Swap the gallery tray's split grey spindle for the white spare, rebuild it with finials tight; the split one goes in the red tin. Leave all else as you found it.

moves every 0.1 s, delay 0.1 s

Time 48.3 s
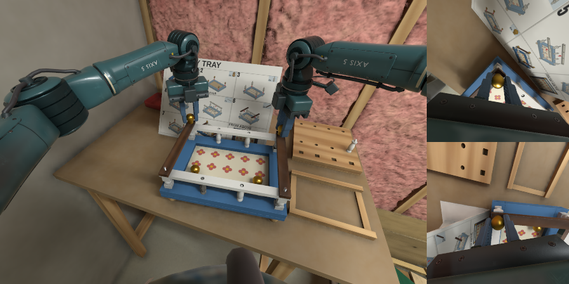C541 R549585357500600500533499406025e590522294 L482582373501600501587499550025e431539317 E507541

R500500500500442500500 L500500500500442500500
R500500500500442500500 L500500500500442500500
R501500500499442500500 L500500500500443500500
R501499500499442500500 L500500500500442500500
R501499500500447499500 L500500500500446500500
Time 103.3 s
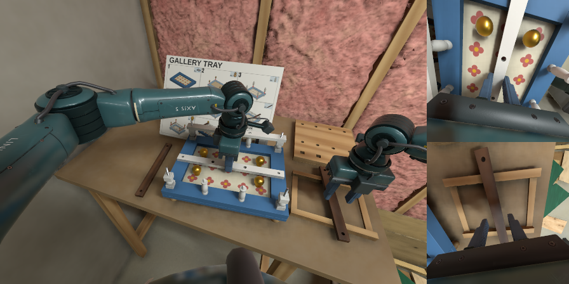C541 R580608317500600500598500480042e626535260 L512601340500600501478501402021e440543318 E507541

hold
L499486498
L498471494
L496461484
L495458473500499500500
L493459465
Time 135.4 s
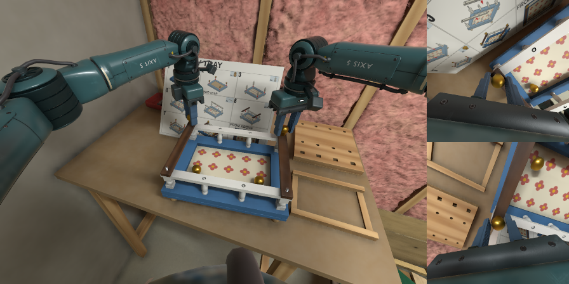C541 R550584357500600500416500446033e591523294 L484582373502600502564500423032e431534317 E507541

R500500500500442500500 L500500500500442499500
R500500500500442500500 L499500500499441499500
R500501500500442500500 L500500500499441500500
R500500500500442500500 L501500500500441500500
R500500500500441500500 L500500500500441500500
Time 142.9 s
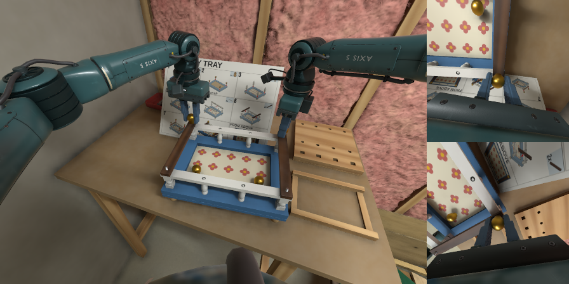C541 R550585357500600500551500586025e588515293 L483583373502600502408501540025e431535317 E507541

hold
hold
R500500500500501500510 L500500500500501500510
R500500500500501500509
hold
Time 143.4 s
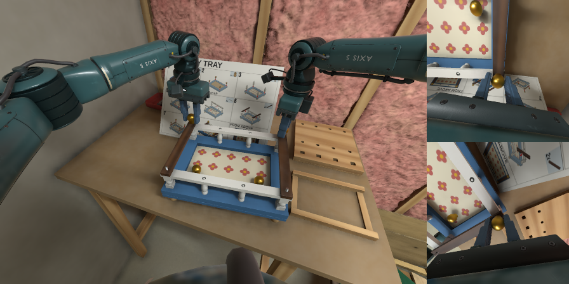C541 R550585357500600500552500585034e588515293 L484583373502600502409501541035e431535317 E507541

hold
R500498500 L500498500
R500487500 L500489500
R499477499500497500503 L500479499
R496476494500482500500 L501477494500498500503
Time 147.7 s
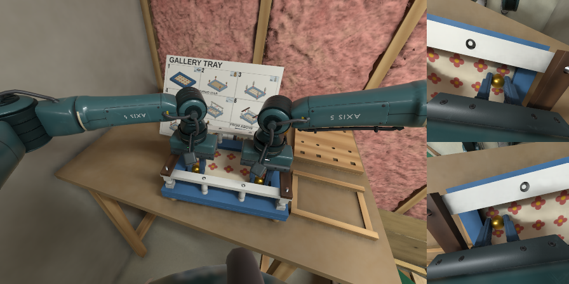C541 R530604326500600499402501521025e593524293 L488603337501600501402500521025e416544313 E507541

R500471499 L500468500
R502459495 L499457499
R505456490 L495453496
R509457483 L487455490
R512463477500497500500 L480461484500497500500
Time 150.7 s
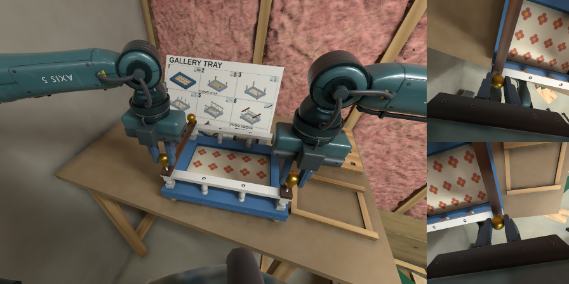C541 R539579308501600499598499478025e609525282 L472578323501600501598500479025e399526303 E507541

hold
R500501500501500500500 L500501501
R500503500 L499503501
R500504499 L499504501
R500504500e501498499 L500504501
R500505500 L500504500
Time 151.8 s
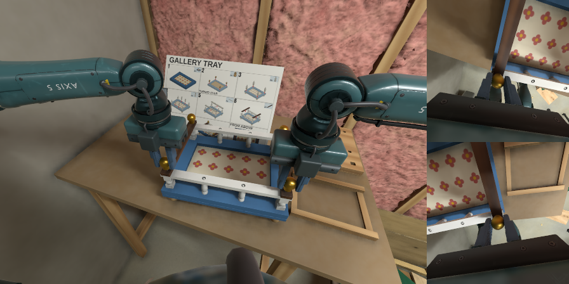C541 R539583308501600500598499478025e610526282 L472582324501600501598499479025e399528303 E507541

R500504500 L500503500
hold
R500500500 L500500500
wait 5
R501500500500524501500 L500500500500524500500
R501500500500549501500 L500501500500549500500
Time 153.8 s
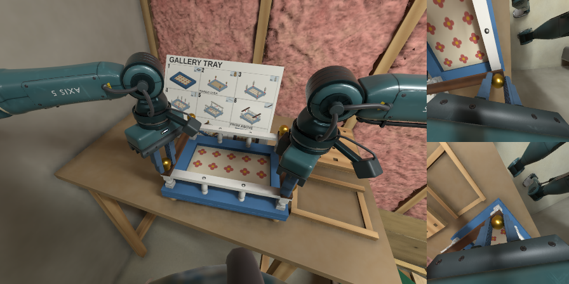C541 R539584308500600500422500438025e609522281 L472582324501600500422501437025e399532304 E507541

R500500500500558500500e499492499 L501501501501558500500
R500500500500558500500 L501501500500558500500
R500500500500558500500 L501501500500558499500
R500500500500558500500e497493500 L501501500500558499500
R499500500500558500500 L501501500500558500500
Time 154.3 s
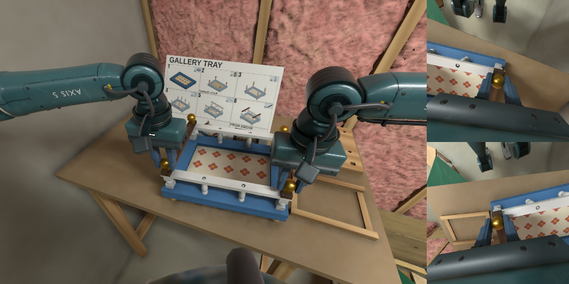C541 R539584308500600500409500542025e609518280 L472582324501600501409500541025e399534304 E507541

R499500500500551500510 L501501500500551500510
R500500500500512500507 L500501500500509499507e499499499
R501500500500470500500 L500501500500465499500
R501500500500451500500e502503499 L500500500500445500500
R500500500500448500500 L500500500500441500500
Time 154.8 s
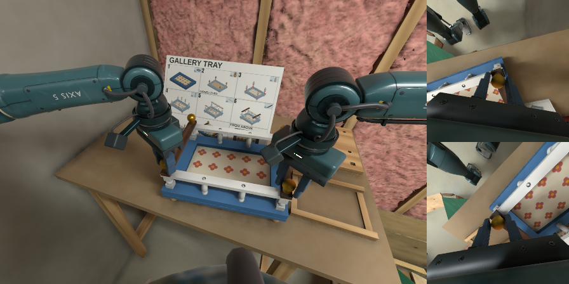C541 R539584308500600500426500568032e609518280 L472583324501600501423500564032e399534304 E507541

R500500500500448500500 L500499500500440500500e501496500
R500500500500449499500 L500499500500441500500
R500500500500449499500 L500500500500442500500
R500500501500449500500 L500500500500442500500e501496500
R500500501500449500500 L500500500500442500500
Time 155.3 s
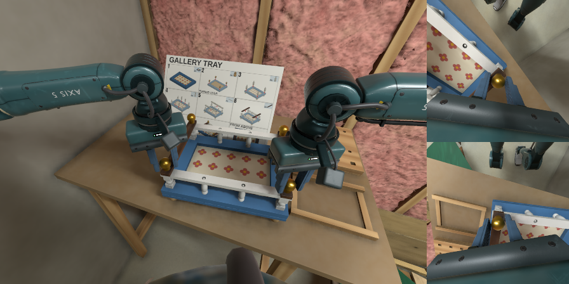C541 R539584308501600500406501466032e609521281 L472583324501600501414501448032e399532304 E507541

R500500500500448500500e502503500 L500500500500441500500
R500500500500448500500 L500500500500441500500
R500501500500448500500 L500500500500441499500
R500501500500449499500 L500500500500442499500e500497499
R500500500500449499500 L500500500500442500500
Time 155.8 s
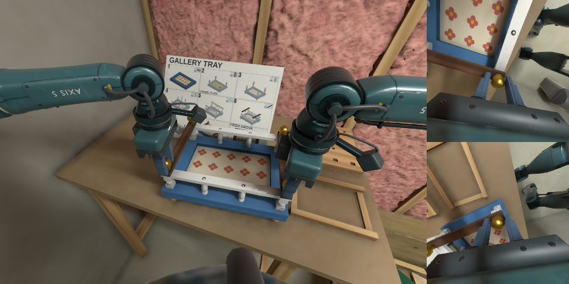C541 R539584308500600500468500405032e610524281 L472583324501600501499501400032e399531304 E507541

R500500500500448500500e500502500 L500500500500441500500
R500500500500448500500 L500500500500441500500
R500500500500448500500 L500500500500441500500e499495499
R500500500500456500488 L500500500500450500488
R500500500500495500500 L500500500500490500500
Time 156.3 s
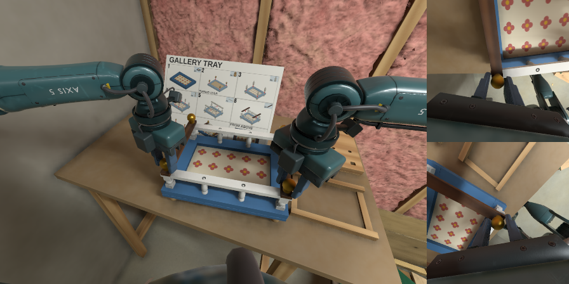C541 R539584308500600500567500426032e610526281 L472583324501600501593499464032e399529303 E507541

R500500500500536500500 L500500500500534500500
R500500500500554500500e500493499 L500500500500554500500
R500500500500557500500 L500500500500558500500
R500500500500558501494 L500501500500558500494e500500500
R500500500500557501500 L500501500500557500500
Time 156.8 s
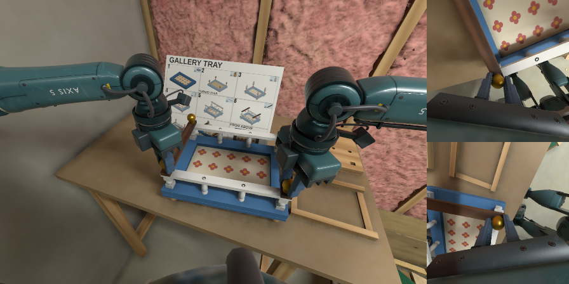C541 R539584308501600500501500400025e610524281 L472583324501600501547500412025e399530303 E507541

R500500500500557500500e500493499 L500500501500557500500
R500500500500558500500 L500500501500558500500
R500500500500557500500 L500501501501557500500
R500500500500557501500 L500500500501557500500
R500500500500558501500e499493498 L500500500501558499500
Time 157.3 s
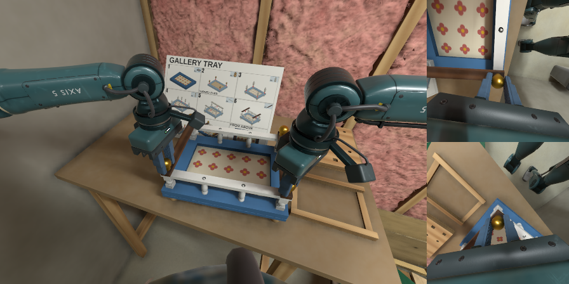C541 R539584308501600500417500444025e609522281 L472583324501600500453500412025e399532304 E507541

R500500500500558500500 L500501500500558499500
R499500500500557500500 L500500501500557500500e500499500
R500500500500557501500 L501500501500557500500
R500500500500557501500 L501500500500557500500
R500500500500557500500e498491499 L500500500500557499500
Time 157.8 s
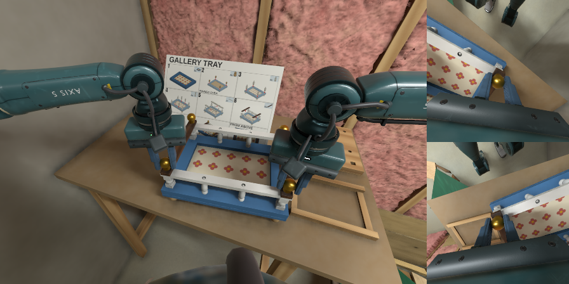C541 R539584308500600500418500557025e609518280 L472582324500600501401500512025e399533304 E507541

R500500501500558500500 L500501500500558499500
R500500500500554500500 L500501500500554500500
R500500500501532500500 L501500500500533500500
R500500500501511500500
hold
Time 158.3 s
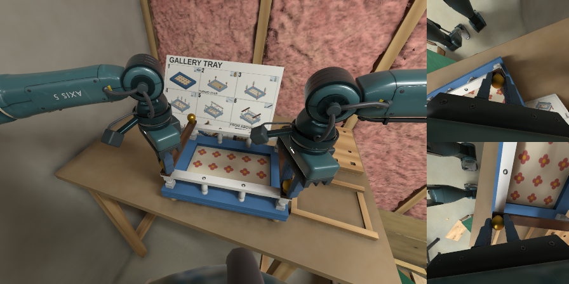C541 R539584308501600500488500599025e608515280 L472583324501600501443500582025e399535304 E507541

L500500500500500500500
R500500500500496500510 L500500500500496500510
R500500500500476500507 L500500500500476500507e498497499
R500500500500455500500 L500500500500454500500
R500500500500445500500e502505500 L500500500500445500500
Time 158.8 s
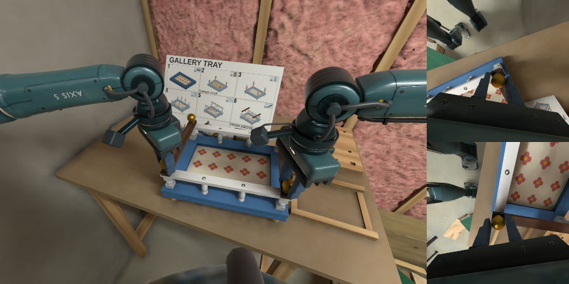C541 R539584308501600500473500596033e608516280 L472583324501600501431500572032e399534304 E507541

R500500501500443500500 L500501500500443500500
R500500500500444500500 L500500500500443500500e498496499
R500500500500444500500 L500500500500443500500
R500500500501443500500 L500500500500443500500
R500501500501443499500e502504500 L500500500500443500500
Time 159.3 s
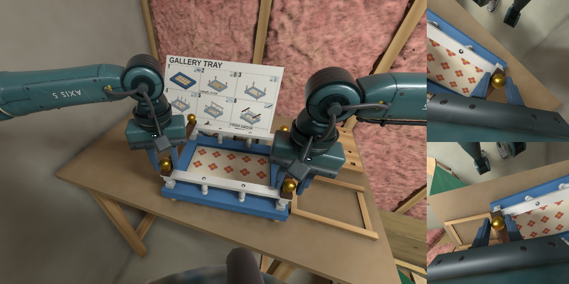C541 R539584308500600500401500512032e609521281 L472583324501600501407501463032e399533304 E507541

R500500500500443499500 L500500500500442500500e499494499
R500500500500443499500 L500500500500442500500
R500500500500443500500 L500500500500443500500
R501500500500443500500 L500500500500443500500
R500500500500444500500e501503500 L500500500500443500500
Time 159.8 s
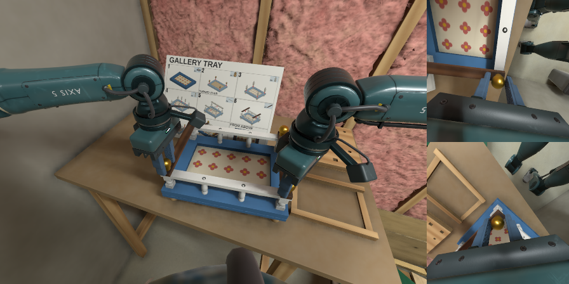C541 R539584308500600500444500417032e610524281 L472583324501600501491501400032e399531304 E507541

R500500500500444499500 L500500500500443500500
R500500500500443499500 L500500500500443500500
R500500500500443500500 L500500500500443500500e500494499
R500500500500443500500 L500500500500443500500
R500500500500443499500e499501501 L500499500500443500500
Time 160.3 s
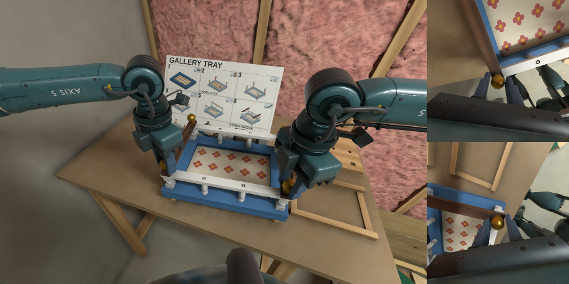C541 R539584308500600500547500411032e610526281 L472583324501600501584500446032e399529303 E507541

R500500500500443499500 L500500500500442500500
R500500500500451500488 L500500500500450500488
R500500500500491500500 L500500500500492500500
R500500500500535500500 L500500500500535500500
R500500500500554500500e499494500 L500500500500553500500e500501500
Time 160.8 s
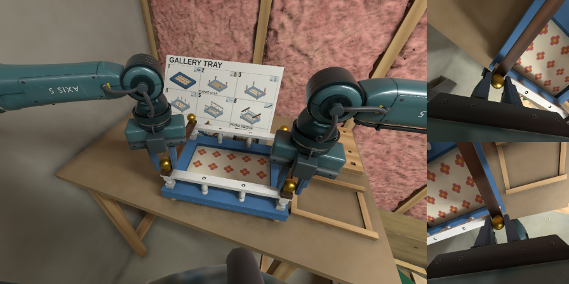C541 R539584308500600500588500452026e610527281 L472583324501600501600499501025e399529303 E507541

R500500500500557500500 L500500500500557500500
R500500500500558501494 L500500500500558500493
R500500500500558501500e499494499 L500500500501558500504
R500500500500557501500 L500500500501558500500
R500500500500557500500 L500500500500557500500e499502500
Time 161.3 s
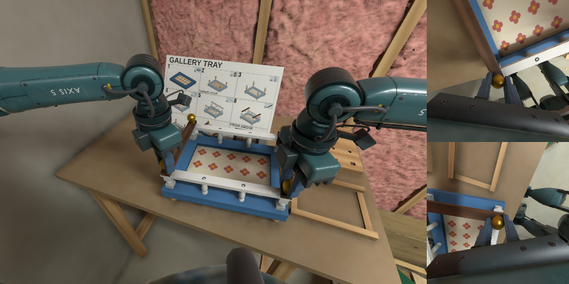C541 R539584308500600500508500400026e610524281 L472583324501600501556500417025e399531304 E507541

R500500500500557500500 L500500501500557500500
R500500500501557500500 L500500501501557500500
R500500500501558500500e499493499 L500500501501557500500e499501500
R500500500500557500500 L500501500501557500500
R500500500500557500500 L500501500500557499500
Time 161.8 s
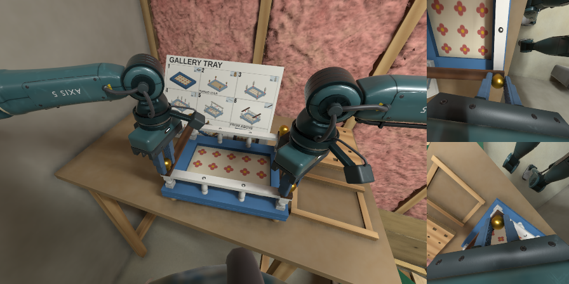C541 R539584308500600500410500456026e609521281 L472583324501600500444501417025e399532304 E507541

R500500500500558500500e499493499 L500500500500558499500
R500500500500557501500 L500500500500557500500
R500500500500557501500 L501501500500557500500e499500500
R500500500500557500500 L501501501500557500500
R500500500500557500500e498492499 L500500500500557499500
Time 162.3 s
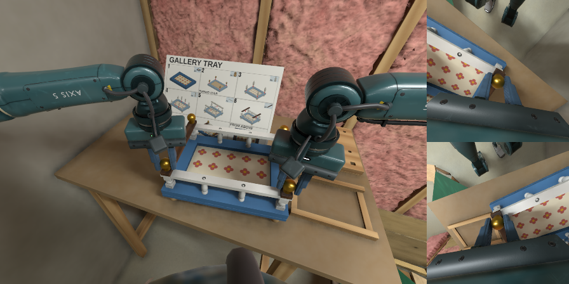C541 R539584308500600500414500551026e609519280 L472583324501600501400501502025e399533304 E507541

R500500500500558501500 L500500500500558499500
R500500500500550500510 L500501500500550500510
R500500500500508500507 L501501500500509500507
R500500501500465500500e501502500 L500500500500466500500e500496500
R500500500500446500500 L500500500500446500500
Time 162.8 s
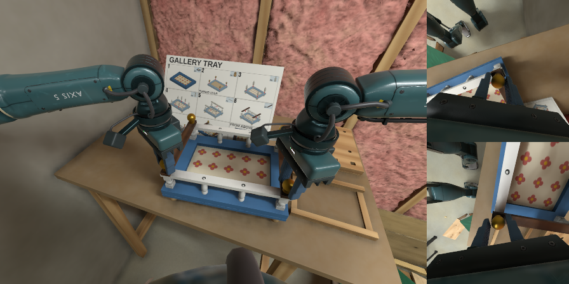C541 R539584308501600500475500597032e608516280 L472583324501600501430500572035e399534304 E507541

R500500500501443500500 L500500500500443500500
R500501500500443500500 L500500500500442500500
R500500500500443499500e500503501 L500500500500442500500e499496500
R500500500500443499500 L500500500500443500500
R500500500500442500500 L500500500500443500500
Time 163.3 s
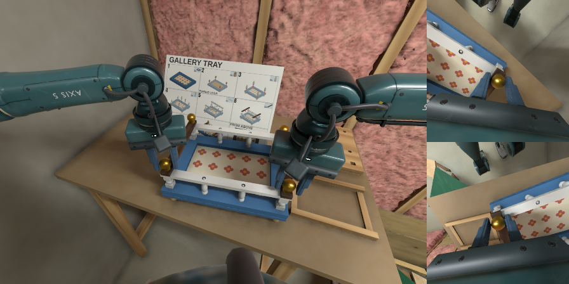C541 R539584308501600500401501514033e609520281 L472583324501600501407501463032e399532304 E507541

R500500500500442500500 L500500500500443500500
R500500500500443500500 L500500500500443500500e499495499
R500500500500443500500 L500500500500443500500
R501500500501443499500e501502500 L500500500500442500500
R500500500501443500500 L500500500500442500500
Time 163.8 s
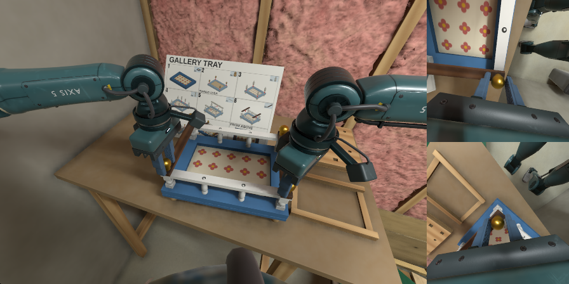C541 R539584308500600500442500418033e609523281 L472583324501600501490501401032e399531304 E507541

R500500500500442500500 L500500500500442500500
R500501500500442499500 L500500500500443500500
R500500500500443499500e499503501 L500500500500443500500
R500500500500443499500 L500500500500443500500e499496499
R500500500500443499500 L500500500500443500500
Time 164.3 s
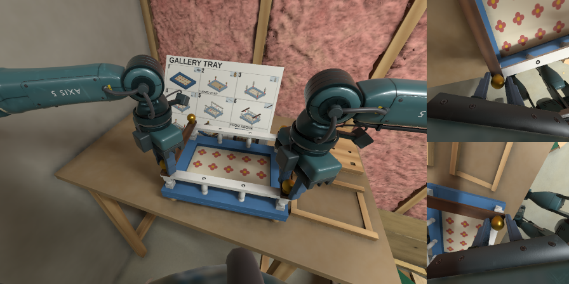C541 R539584308500600500546500411033e610525281 L472583324501600501584500445032e399530303 E507541

R500500500500443500500 L500499500500442500500
R500500500499447500500 L500500500500447500500e499496499
R500500500500467499500 L500500500500467500500
R500500500500489500500
R500500500500498500500
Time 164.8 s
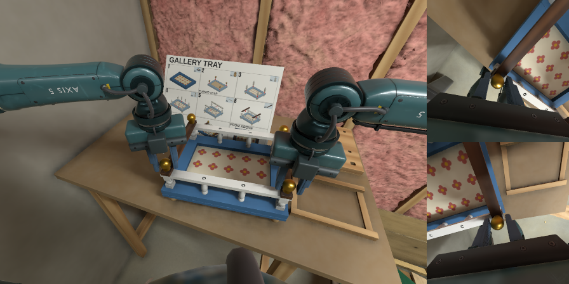C541 R539584308500600500597500476033e610528281 L472583324501600501596499527032e399528303 E507541

hold
R500500500500504500488 L500500500500504500488
R500500500500525500500e499496500 L500500500500524500500
R500500500500546500500 L500500500500546500500
R500500500500556501500 L500500500500556500500
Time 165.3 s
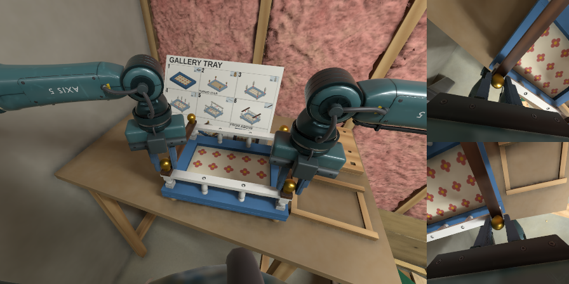C541 R539584308500600500592500461026e610527281 L472583324501600501599499511026e399529303 E507541

R500500500500557501500e499494499 L500500500500557500500
R500500500500557501494 L500500500500557500494e500500500
R499500500500557500500 L500500500500557500500
R500500500500558500500 L500500500501558500500
R500500501501558500500 L500500501501558499500
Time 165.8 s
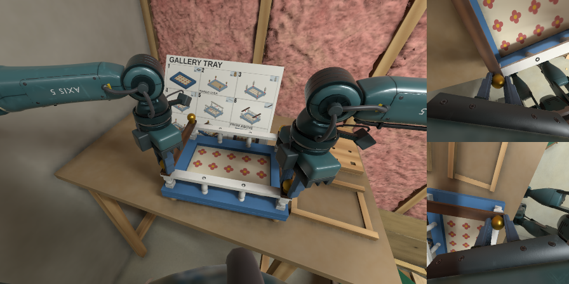C541 R539584308500600499509499400025e609524281 L472583324501600500557500418025e399530304 E507541

R500500500501557500500e501492498 L500500501500557500500
R500500500501557500500 L500500501500557500500
R500500500501557500500 L500500500501557500500e500501500
R500500500500557500500 L500500500501557500500
R500500500500557501500 L500500500500558500500
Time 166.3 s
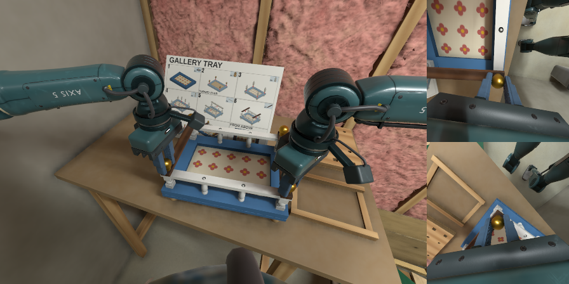C541 R539584308500600500415500447025e609522281 L472583324501600500453501412025e399532304 E507541

R500500500500557500500 L500500501500557500500e500500500
R500500500500558500500e498492499 L500500500500557499500
R500500500500558500500 L500500500500557499500
R500500500500557500500 L501500500500558500500
R500500500500557500500 L501500500500558500500
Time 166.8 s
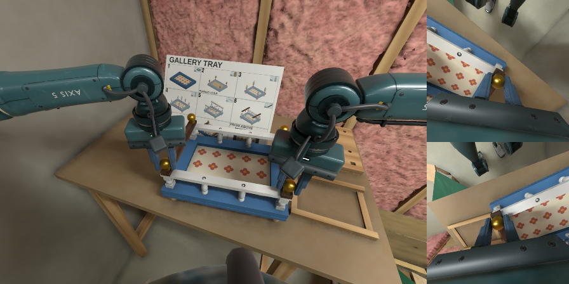C541 R539584308500600500420500560025e609518280 L472583324501600500401501513025e399533304 E507541

R500500500500557501500e497492499 L500500500500557499500
R500500500500549501510 L500500500500549499510
R500500500500510500507 L500500500500510500507
R500500500500467499500 L500500500500467500500e501497500
R500500500501448500500 L500500500500448500500
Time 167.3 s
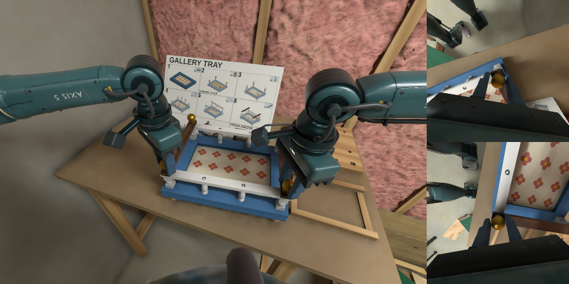C541 R539584308500600500475500597033e608516280 L472583324501600500431500572032e399535304 E507541

R500500500501445500500 L500500500500445500500
R500500500500445499500e501504501 L500501500500444500500e500496500
R500500500500445499500 L500500500500445500500
R500500500500444500500 L500500500500445500500
R500500500500444500500 L500500500500444500500
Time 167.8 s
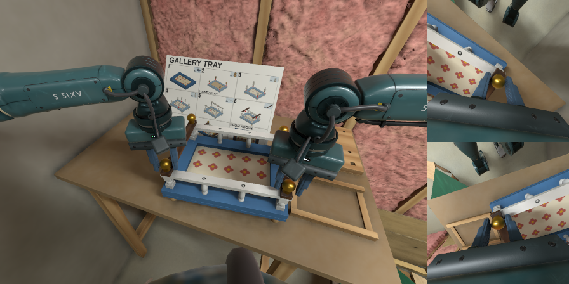C541 R539585308500600500402500518032e609521281 L472583324501600501405501468032e399533304 E507541

R500500500500444499500e500503501 L500500500500444500500
R500500500500444499500 L500500500500444500500e499494499
R500500500500444500500 L500500500500444500500
R501500500500449500500 L500500500500449500500
R501500500500468500500 L500500500500468500500
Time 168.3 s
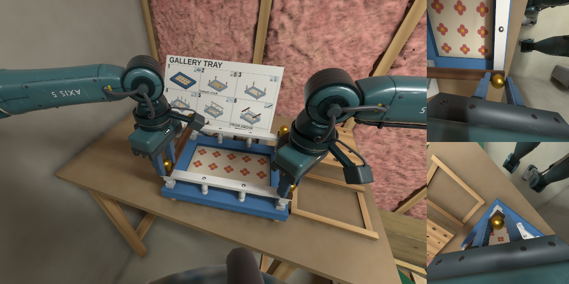C541 R539584308500600500429500430032e609523281 L472583324501600501472501404032e399531304 E507541

R500500500500489500500
hold
L500500500500500500500
hold
R499500500500496500500 L500500500500496500500
R499500500500477500500 L500500500500477500500
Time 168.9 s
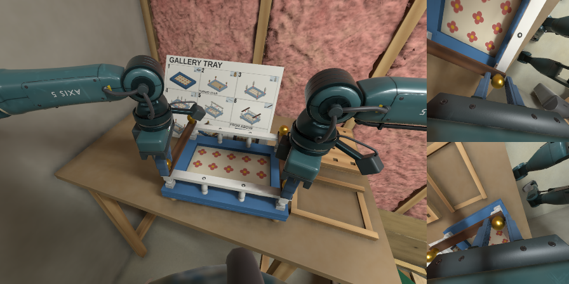C541 R539584308500600500452500412032e610524281 L472583324501600501501501400032e399531304 E507541

R500500500500456500500e500501500 L500500500500456500500
R501500500500446499500 L500500500500446500500
R500500500500445499500 L500500500500445500500e499495499
R500500500500444500500 L500500500500445500500
R500500500500444500500 L500499500500444500500
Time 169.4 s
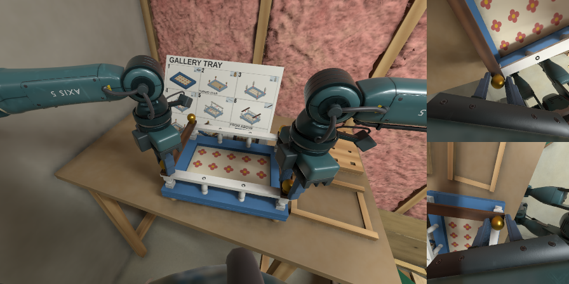C541 R539584308500600500537500407032e610526281 L472583324501600501577500437032e399530303 E507541

R500500500500445499500e500503501 L500500500500445500500
R500500500500445499500 L500500500500445500500
R500500501500444499500 L500500500500444500500
R500501500500444500500e500503500 L501500500500445500500e501494500
R500500500500445500500 L500500500499445500500
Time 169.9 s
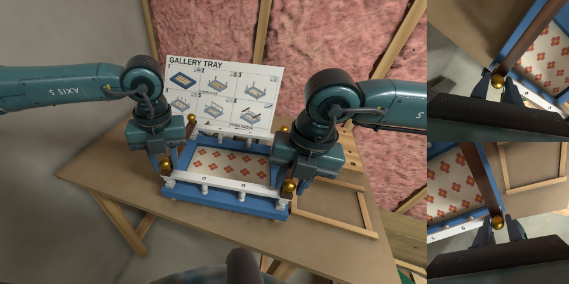C541 R539584308501600500597499477032e610528282 L472583324501600501596499527032e399529303 E507541

R500500500500453499486 L500500500499453500486
R500500500500492500500 L500500500500492500500
R500500500500535500500 L500500500500535500500
R500500500500554500500e499494500 L500500500500554500500
R500500500500558501500 L500500500501558500500
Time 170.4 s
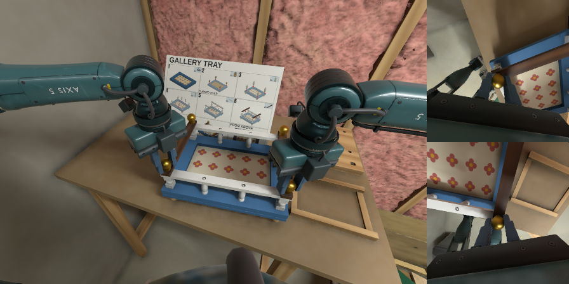C541 R539585308500600500599500512026e610529282 L472583324501600500581499558025e399528303 E507541

R500500500500558501500 L500500500501558500500e500500500
R500500500500558501490 L500500500500558500490
R500500500500557501500e499494499 L500500501500557500500
R500500500500557501500 L500500500500557500500
R500500500500557500500 L500500500500557500500
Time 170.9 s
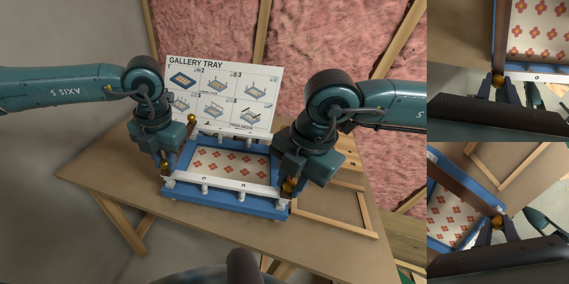C541 R539585308500600500556500417025e610526281 L472583324501600501589500454025e399530304 E507541

R500500500501557500500 L500500500500557500500
R500500500501557501500e500494498 L500500500500557499500e499500500
R500500500501557501500 L500500500500557499500
R500500500501557500500 L501500500500557500500
R500500500500557500500e499494499 L501500500501557500500
